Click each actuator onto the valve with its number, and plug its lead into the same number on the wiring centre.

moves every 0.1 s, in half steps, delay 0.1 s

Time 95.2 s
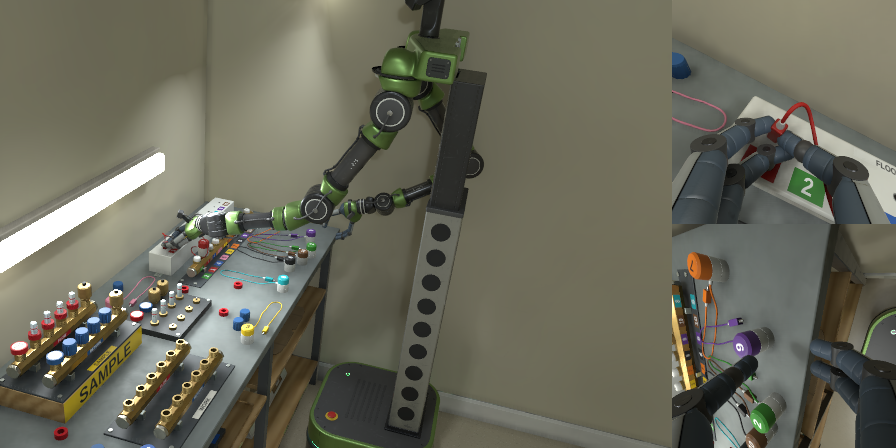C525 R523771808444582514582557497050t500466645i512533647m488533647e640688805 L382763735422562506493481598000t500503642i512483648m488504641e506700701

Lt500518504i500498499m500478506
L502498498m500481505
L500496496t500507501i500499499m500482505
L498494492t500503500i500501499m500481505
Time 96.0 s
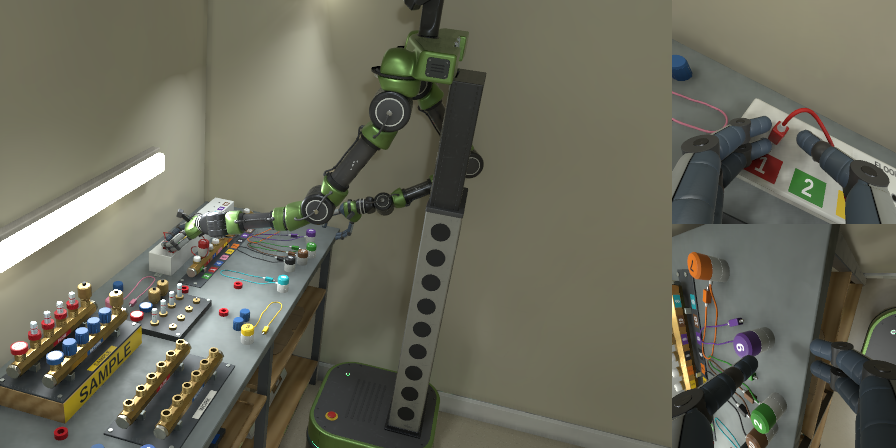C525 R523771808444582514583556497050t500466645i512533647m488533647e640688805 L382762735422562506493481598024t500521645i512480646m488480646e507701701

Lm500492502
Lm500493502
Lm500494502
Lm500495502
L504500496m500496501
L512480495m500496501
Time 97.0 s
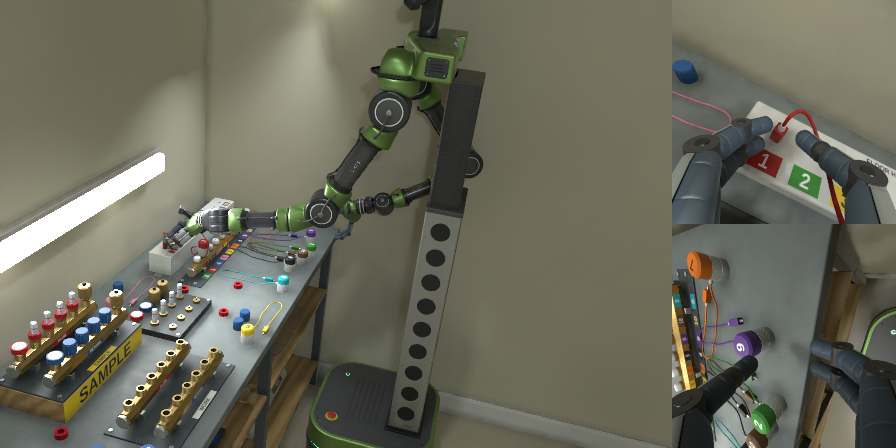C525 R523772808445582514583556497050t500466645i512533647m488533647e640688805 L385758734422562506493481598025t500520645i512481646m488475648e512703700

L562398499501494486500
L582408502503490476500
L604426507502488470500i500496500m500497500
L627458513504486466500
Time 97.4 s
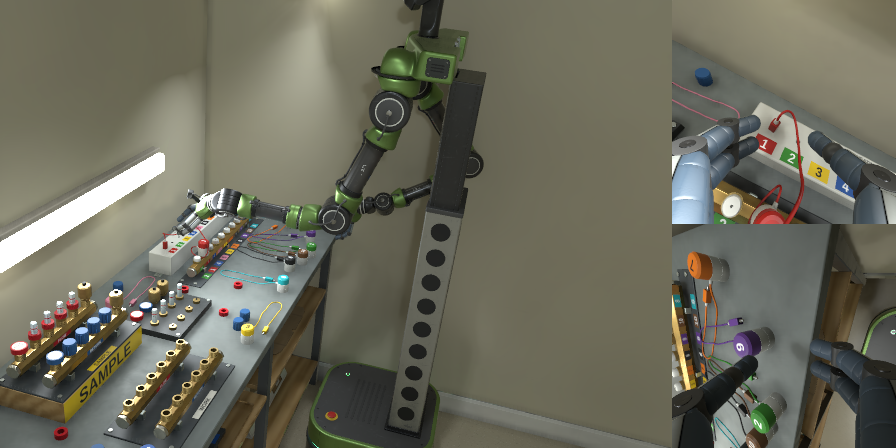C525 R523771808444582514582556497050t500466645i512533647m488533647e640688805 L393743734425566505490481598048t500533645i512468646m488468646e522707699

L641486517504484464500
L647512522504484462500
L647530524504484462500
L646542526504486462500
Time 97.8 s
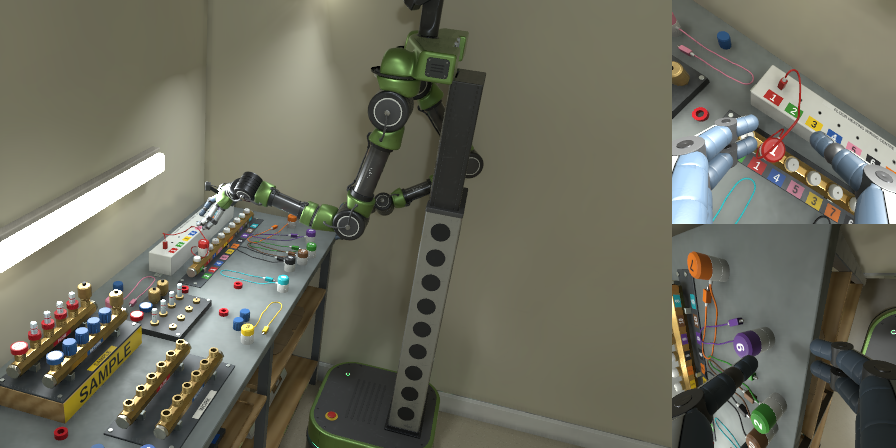C525 R523771808445582514583556497050t500466645i512533647m488533647e640688805 L414739737439579502479482596050t500534645i512467646m488467647e534710698

L641550525504486462500
L639556525504486462500
L637558525502486464500
L640560527502486464500
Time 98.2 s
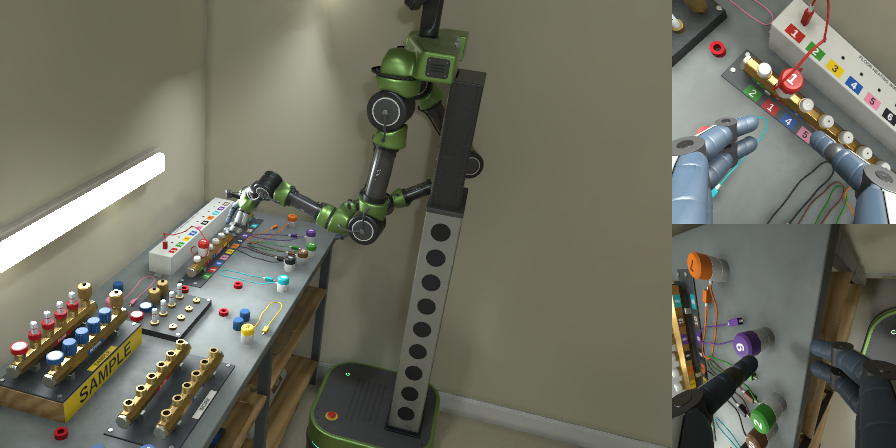C525 R523771808444582514583556497050t500466645i512533647m488533647e640688805 L436746741456590499468485594050t500534645i512467646m488467647e546712695

L638560527504486464500
L640560527504486464500
L639558525504486462500
L639556525504486462500
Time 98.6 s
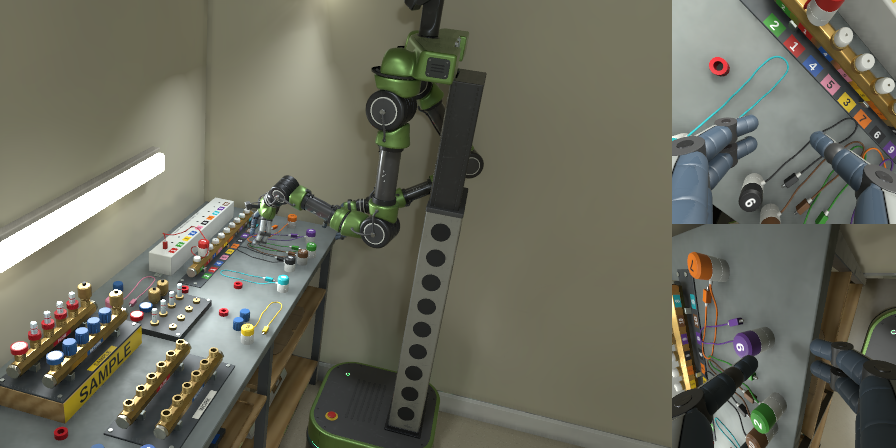C525 R523771808444582514582556497050t500466645i512533647m488533647e640688805 L458755745473596498459490591050t500534645i512467646m488467647e556711691

L635550523504488464500
L619540520502488468500
L595528515503490474500
L563516509
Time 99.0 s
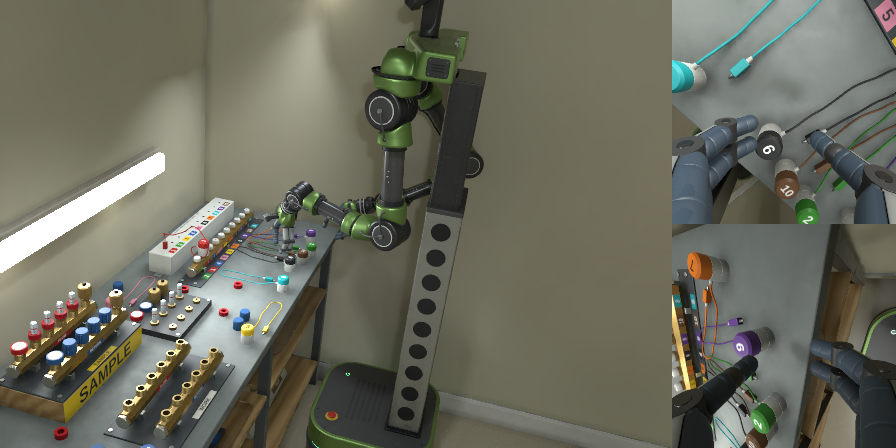C525 R523771808444582514582556497050t500466645i512533647m488533647e640688805 L479764749492600499451497587050t500534645i512467646m488467647e562711685

hold
hold
hold
hold
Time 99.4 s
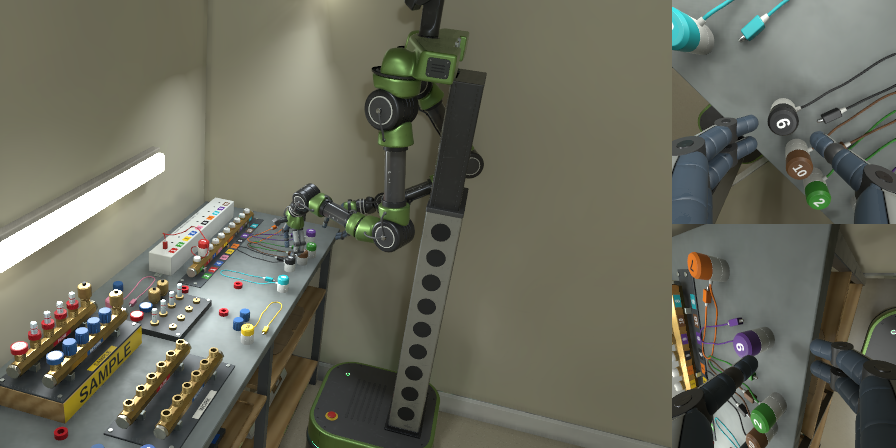C525 R523771808444582514582556497050t500466645i512533647m488533647e640688805 L487766751499600500449500586050t500534645i512467646m488467647e564710683

L500500500
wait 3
L498502500
hold
hold
L500500500
hold
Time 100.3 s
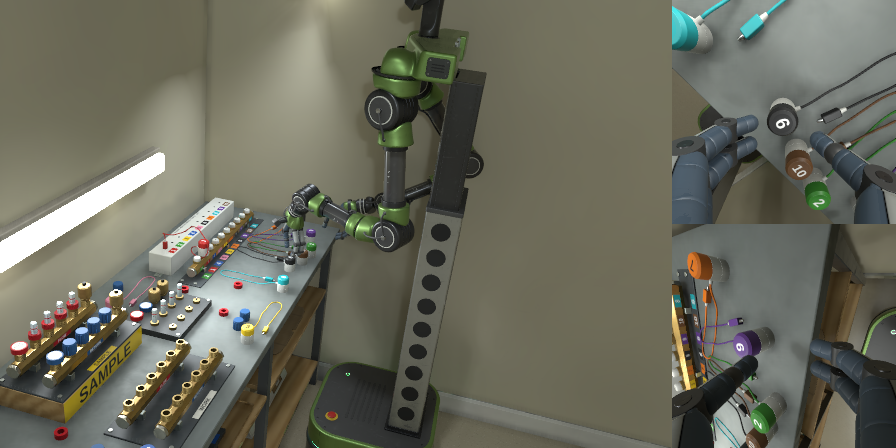C525 R523771808444582514582556497050t500466645i512533647m488533647e640688805 L487766751500600500449500586050t500534645i512467646m488467647e564710683

hold
L500516498
L498532496
L498546496500500498500
L500548496
L500546498
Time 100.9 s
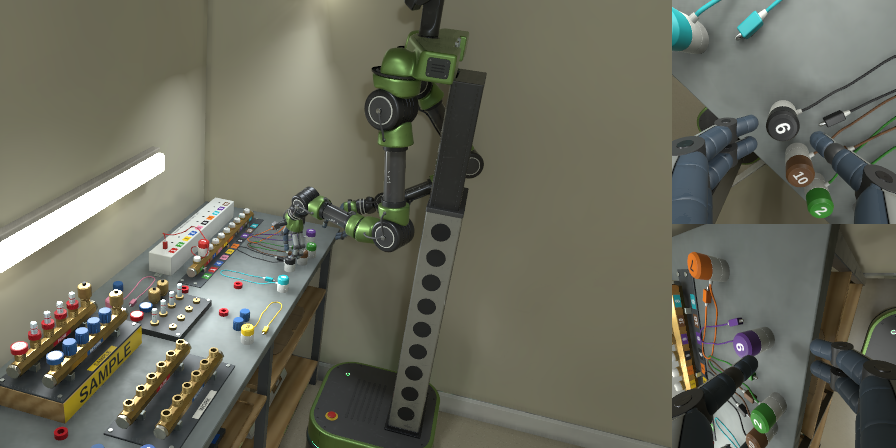C525 R523771808444582514582556497050t500466645i512533647m488533647e640688805 L487770750500600500449500586050t500534645i512467646m488467647e564710683

L502540498
L500528500
L500514500
hold
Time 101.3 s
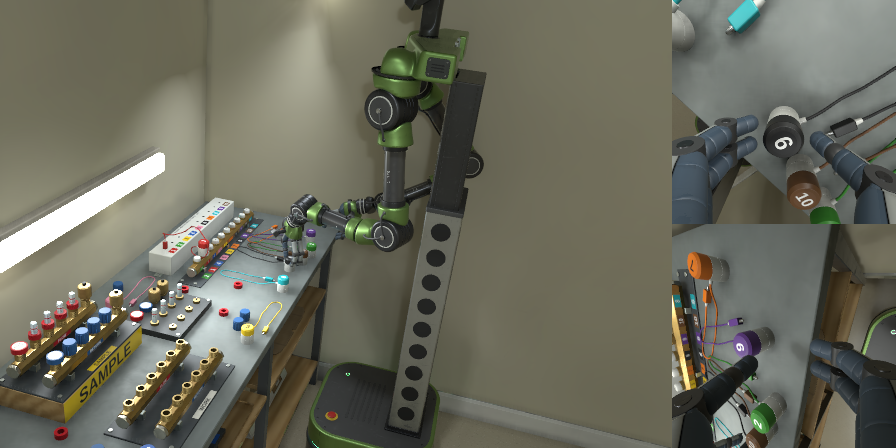C525 R523771808444582514582556497050t500466645i512533647m488533647e640688805 L487776750500600500449501586050t500534645i512467646m488467647e563710683

Lt500496500i500504500m500504500
Lt500488500i500512500m500512500
Lm500512500
Lt500498500i500501500m500501500
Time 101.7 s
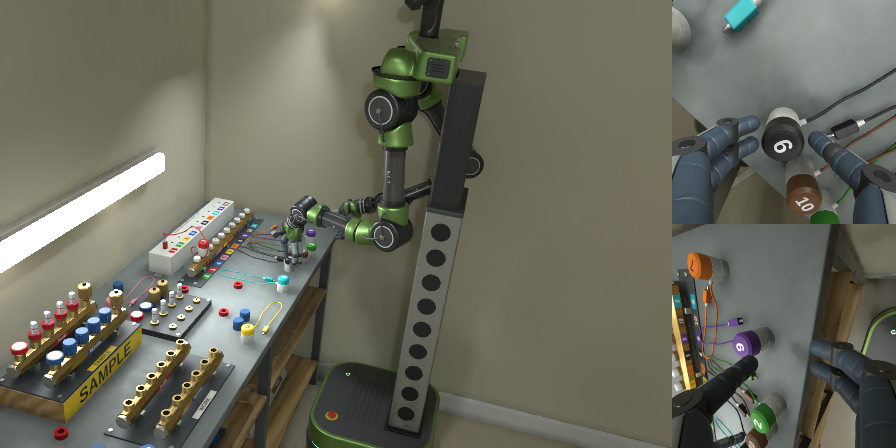C525 R523771808444582514582556497050t500466645i512533647m488533647e640688805 L486777750500600500449501586042t500530645i512471646m488470647e563710684

Lt500491497i500507498m500507498
Lt500476489i500518493m500518493
Lt500463480i500530487m500530487
Lt500465480i500530487m500531487
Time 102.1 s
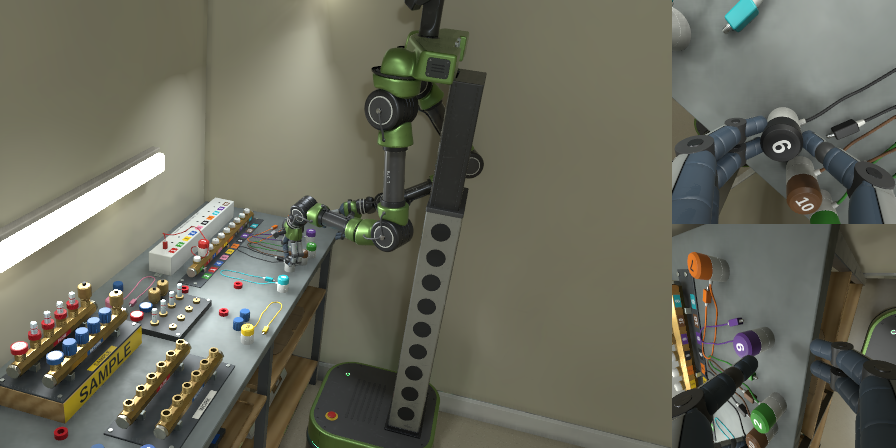C525 R523771808444582514582556497050t500466645i512533647m488533647e640688805 L487777750500600500449501586030t500523644i512476646m488476646e563710684

Lt500466481i500532486m500532486
Lt500467482
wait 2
L498482502
L496460506
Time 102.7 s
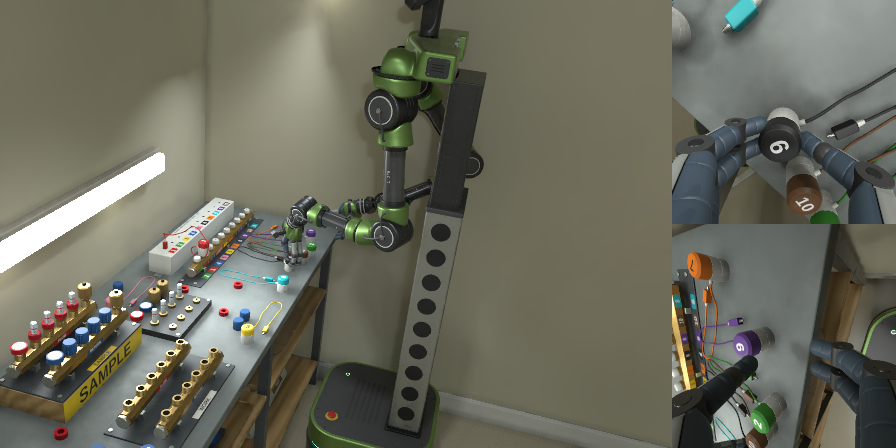C525 R523771808444582514582556497050t500466645i512533647m488533647e640688805 L487777750500600500449501586028t500521643i512476646m488476646e563710684

L485436521498500498500
L474418535496498496500
L457406554
L445402567496496496500
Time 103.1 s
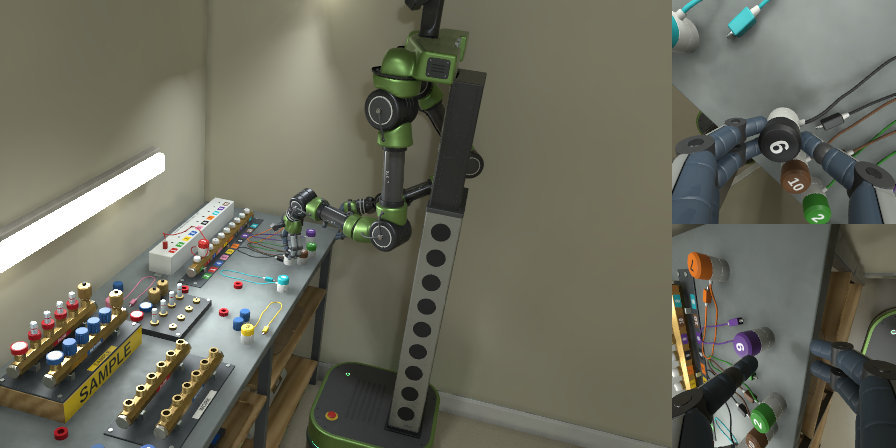C525 R523771808444582514582556497050t500466645i512533647m488533647e640688805 L485769753501600499449501586028t500521643i512476646m488476646e561711685

L436404575496496496500
L428408580496496496500
L420416584496496496500
L412428585496496496500
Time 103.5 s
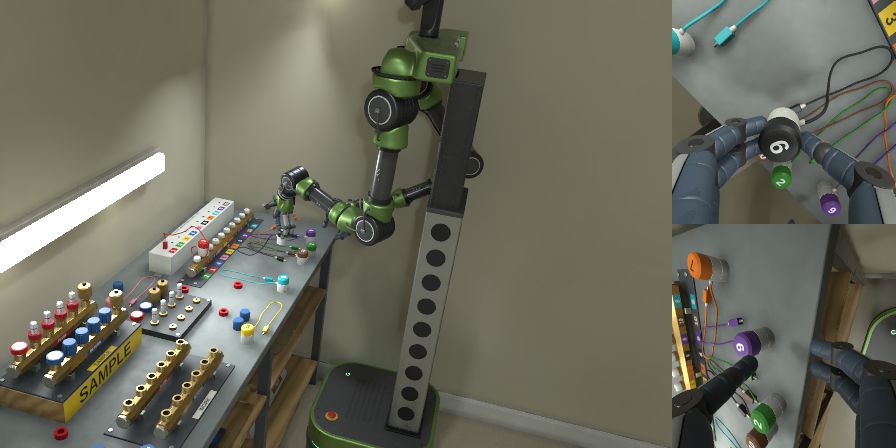C525 R523771808444582514582556497050t500466645i512533647m488533647e640688805 L476755763503600497447504585028t500521643i512476646m488476646e548712695

L404444587498496498500
L398462585498496500500
L392484582
L388506578500496502500
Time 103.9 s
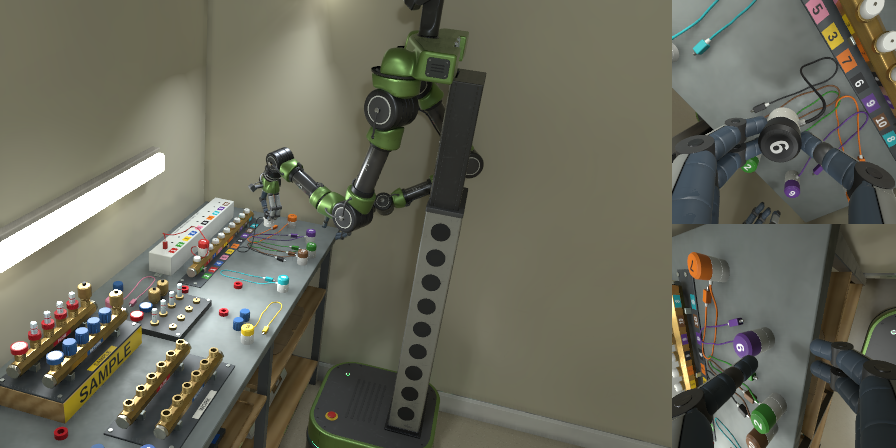C525 R523771808444582514582556497050t500466645i512533647m488533647e640688805 L461746777505600495445507583028t500521643i512476646m488476646e532708710

L388530570
L389548564502496502500
L393560560502496502500t500467484
L399560557502496504500
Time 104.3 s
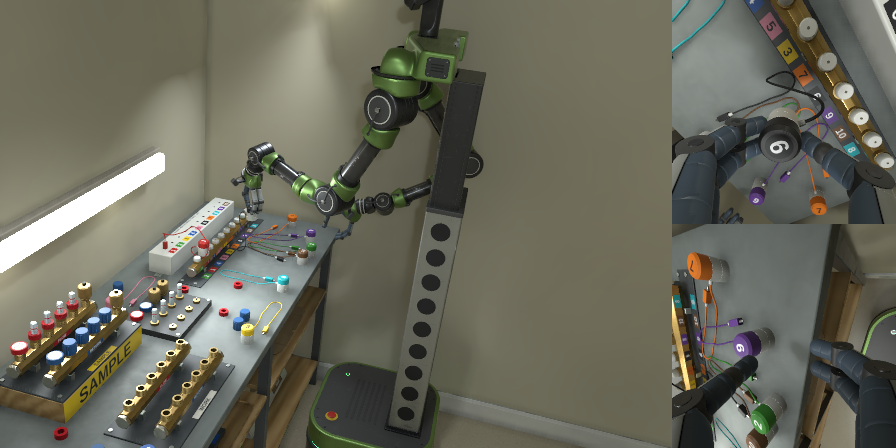C525 R523772808445582514583556497050t500466645i512533647m488533647e640688805 L444749788505600494444508583028t500521643i512476646m488476646e517701722

L415546553
L434528544502498504500
L460512530
hold
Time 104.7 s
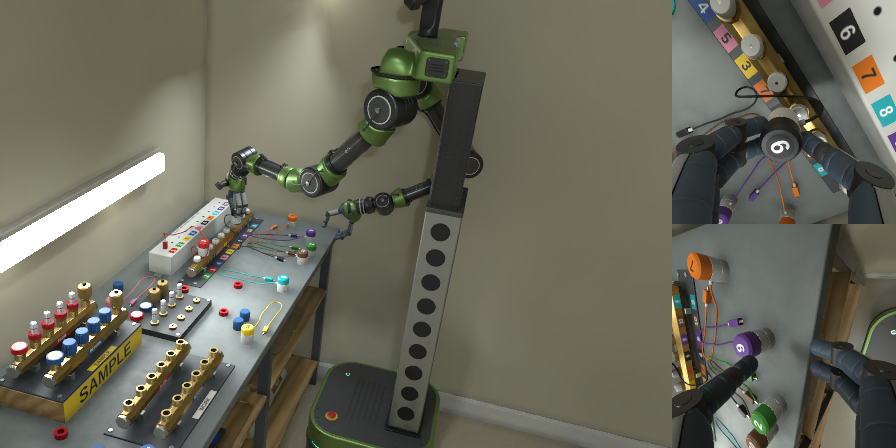C525 R523772808445582514583556497050t500466645i512533647m488533647e640688805 L430757797504600495443507582028t500521643i512477646m488477646e504690731

L494500504
hold
hold
hold
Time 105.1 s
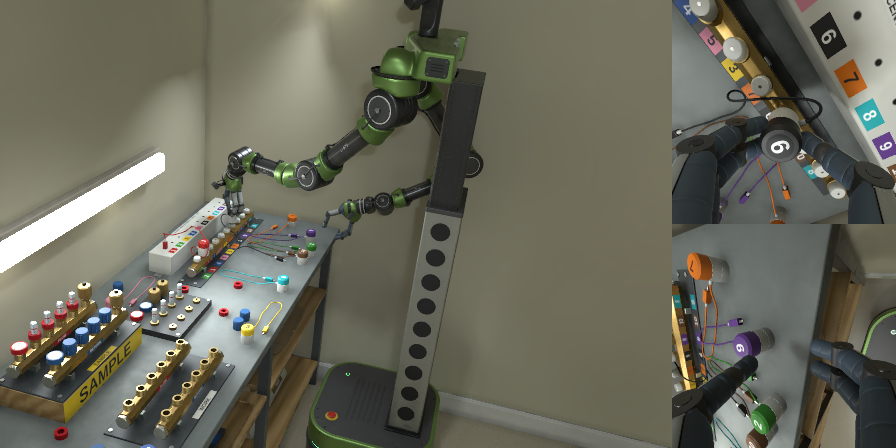C525 R523772808444582514582556497050t500466645i512533647m488533647e640688805 L427757799504600495442506581028t500521643i512477646m488477646e501687733

hold
hold
hold
L502498496
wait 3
L502508498
L502520496502500500500
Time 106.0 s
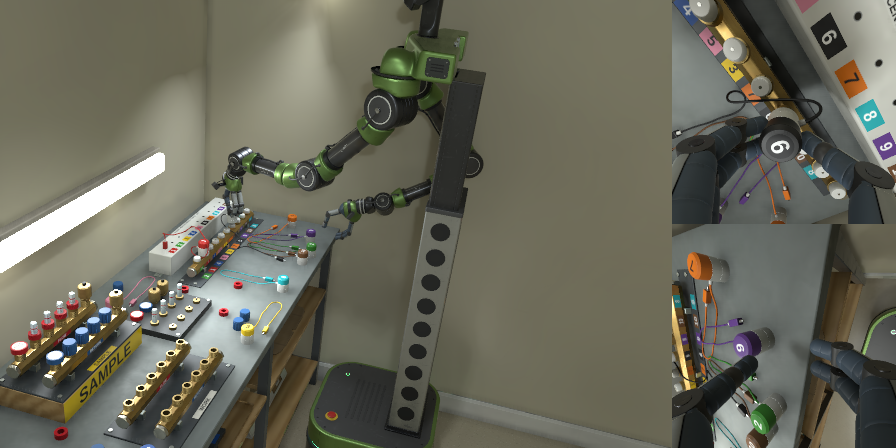C525 R523772808444582514583556497050t500466645i512533647m488533647e640688805 L427757799503600495442506581028t500521643i512477646m488477646e501687733

L502532496
L502538496
L502544498
L502546498
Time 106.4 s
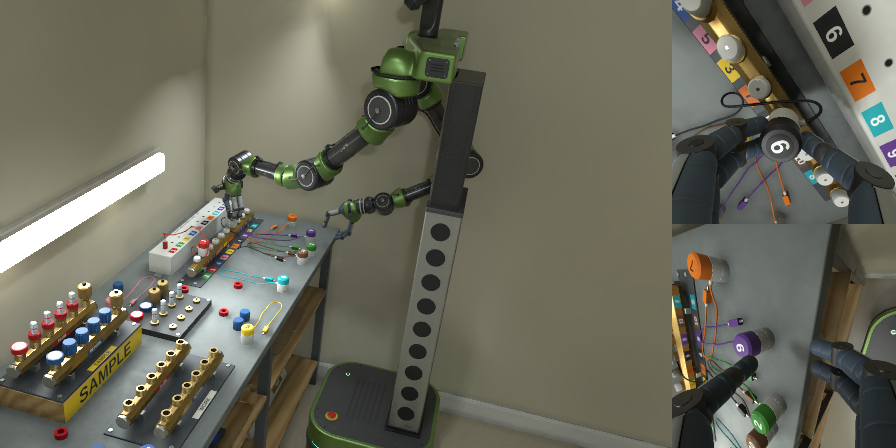C525 R523772808444582514583556497050t500466645i512533647m488533647e640688805 L427761799503600496442505581028t500522643i512477646m488477646e501687733

L504540496
L504538494500500498500t500466481i500530487m500531487
hold
L502534494
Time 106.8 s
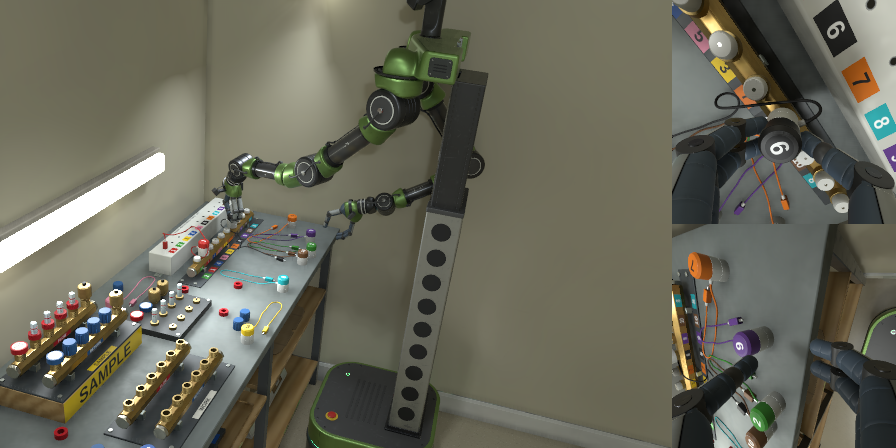C525 R524771808444582514582557497050t500466645i512533647m488533647e640688805 L427763799502600497442504581027t500521643i512477645m488476646e499685735

L504522494
L504510492
L504500492
L504492494
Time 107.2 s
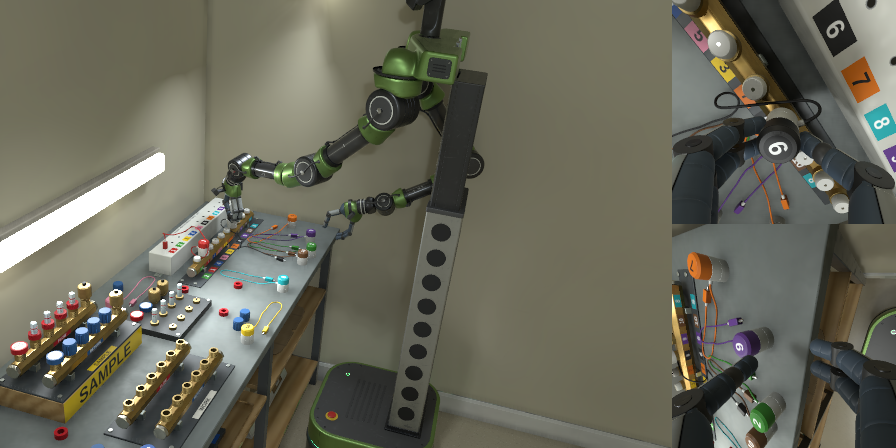C525 R524771808444582514582557497050t500466645i512533647m488533647e640688805 L427763800504600496442505581027t500520642i512476645m488475646e499685735

L504490494
hold
hold
hold
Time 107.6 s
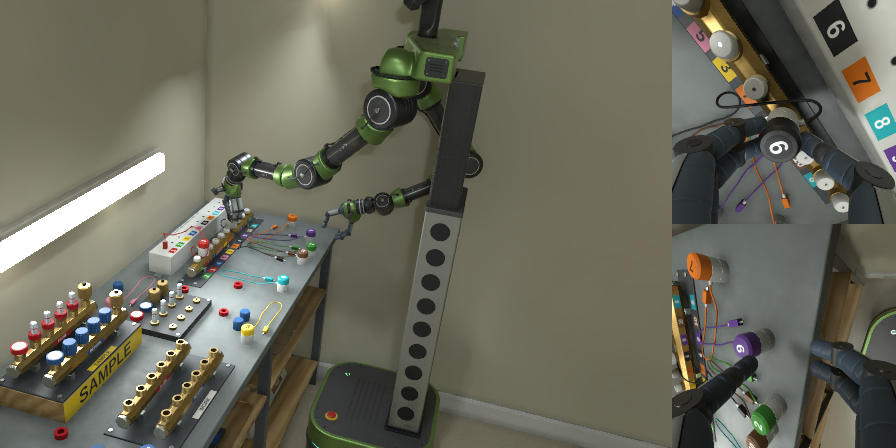C525 R523772809445582514583556497050t500466645i512533647m488533647e640688805 L427763799504600496442506581028t500521643i512476645m488476646e500686734

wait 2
L502496496t500481492i500516495m500516495
L502498498t500499500i500500501m500500501
Lt500501500i500499500m500499500
Lt500502500i500497500m500497500
